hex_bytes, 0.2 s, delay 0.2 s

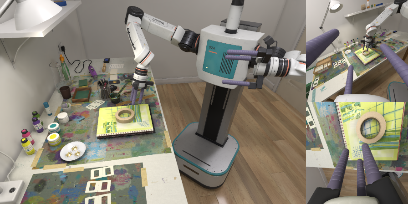R -97 593 824, -22 95 -24, -72 1 70, 40. L 278 291 644, -94 7 33, 33 -1 95, 116. Camera 750, 0 59 81, 100 0 0

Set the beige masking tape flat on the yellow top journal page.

7F87F27BD800800800A7B800800800800800800000
